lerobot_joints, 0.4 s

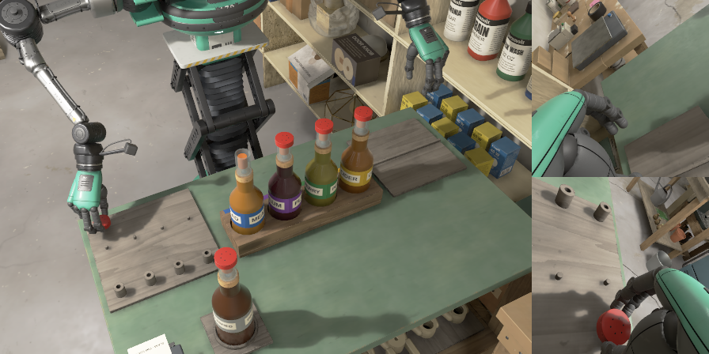R joints 60 90 -88 108 38 -44 77, 416 -485 41, -1 -1 -100, 86 -51 -1, 34, tips 15 22 124, 24 70 126, 7 71 125, -10 41 58, -21 40 53. L joints 98 76 -91 107 -109 64 -140, 521 341 257, 0 -1 -100, -100 -7 0, 53, tips 15 -13 124, 24 -80 126, 7 -81 125, -10 -40 66, -22 -40 59. Torso joints 343. Base. Camera 1367 -437 1043, -65 27 -71, 41 91 -3
{"right_j1.pos": 59.9, "right_j2.pos": 90.5, "right_j3.pos": -88.5, "right_j4.pos": 107.9, "right_j5.pos": 37.9, "right_j6.pos": -44.4, "right_j7.pos": 76.7, "right_grip.pos": 36, "right_thumb_x.pos": 15.0, "right_thumb_y.pos": 21.7, "right_thumb_z.pos": 124.3, "right_index_x.pos": 23.7, "right_index_y.pos": 70.4, "right_index_z.pos": 125.7, "right_middle_x.pos": 6.7, "right_middle_y.pos": 71.1, "right_middle_z.pos": 124.8, "right_ring_x.pos": -9.8, "right_ring_y.pos": 41.3, "right_ring_z.pos": 57.7, "right_little_x.pos": -21.3, "right_little_y.pos": 40.2, "right_little_z.pos": 52.5, "left_j1.pos": 98.4, "left_j2.pos": 75.8, "left_j3.pos": -91.0, "left_j4.pos": 107.2, "left_j5.pos": -109.5, "left_j6.pos": 64.3, "left_j7.pos": -140.0, "left_grip.pos": 55, "left_thumb_x.pos": 15.3, "left_thumb_y.pos": -12.7, "left_thumb_z.pos": 124.5, "left_index_x.pos": 23.6, "left_index_y.pos": -80.4, "left_index_z.pos": 125.6, "left_middle_x.pos": 6.6, "left_middle_y.pos": -80.6, "left_middle_z.pos": 125.4, "left_ring_x.pos": -9.7, "left_ring_y.pos": -40.2, "left_ring_z.pos": 66.1, "left_little_x.pos": -21.8, "left_little_y.pos": -39.6, "left_little_z.pos": 59.2, "t1.pos": 342.6, "forward.pos": 0.0, "left.pos": 0.0, "turn_left.pos": 0.0}

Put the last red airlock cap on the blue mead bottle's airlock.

{"right_j1.pos": 65.1, "right_j2.pos": 88.3, "right_j3.pos": -81.1, "right_j4.pos": 114.6, "right_j5.pos": 45.6, "right_j6.pos": -56.2, "right_j7.pos": 68.9, "right_grip.pos": 20, "right_thumb_x.pos": 16.1, "right_thumb_y.pos": 34.2, "right_thumb_z.pos": 121.3, "right_index_x.pos": 22.9, "right_index_y.pos": 63.7, "right_index_z.pos": 123.8, "right_middle_x.pos": 6.5, "right_middle_y.pos": 65.3, "right_middle_z.pos": 123.0, "right_ring_x.pos": -10.3, "right_ring_y.pos": 42.4, "right_ring_z.pos": 55.8, "right_little_x.pos": -21.4, "right_little_y.pos": 41.1, "right_little_z.pos": 50.8, "left_j1.pos": 98.4, "left_j2.pos": 75.7, "left_j3.pos": -91.0, "left_j4.pos": 107.2, "left_j5.pos": -109.5, "left_j6.pos": 64.3, "left_j7.pos": -140.0, "left_grip.pos": 55, "left_thumb_x.pos": 15.2, "left_thumb_y.pos": -12.8, "left_thumb_z.pos": 124.5, "left_index_x.pos": 23.5, "left_index_y.pos": -80.7, "left_index_z.pos": 125.6, "left_middle_x.pos": 6.7, "left_middle_y.pos": -80.8, "left_middle_z.pos": 125.5, "left_ring_x.pos": -9.8, "left_ring_y.pos": -39.9, "left_ring_z.pos": 65.6, "left_little_x.pos": -21.7, "left_little_y.pos": -39.6, "left_little_z.pos": 59.2, "t1.pos": 342.6, "forward.pos": 0.0, "left.pos": 0.0, "turn_left.pos": 0.0}
